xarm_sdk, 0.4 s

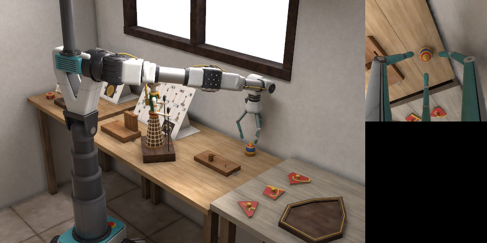R 587 -585 98, 0 0 -100, 32 -95 0, 77, tips 0 -45 200, 39 22 199, -39 23 199. Base. Camera -1298 -1363 1104, 77 48 -42, 53 -85 0
arm.set_servo_cartesian([587.4, -585.5, 97.5, -179.9, 0.1, 18.6])
arm.set_gripper_position(376)
arm.move_thumb(0.0, -45.1, 199.6)
arm.move_index(38.9, 22.5, 199.0)
arm.move_middle(-39.1, 22.8, 199.4)
base.move(0.0, 0.0, 0.0)

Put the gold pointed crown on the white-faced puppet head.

arm.set_servo_cartesian([587.5, -584.8, 77.1, -179.9, 0.1, 18.6])
arm.set_gripper_position(339)
arm.move_thumb(0.0, -40.1, 199.6)
arm.move_index(32.9, 19.5, 199.0)
arm.move_middle(-33.1, 18.8, 199.5)
base.move(0.0, -0.1, 0.0)
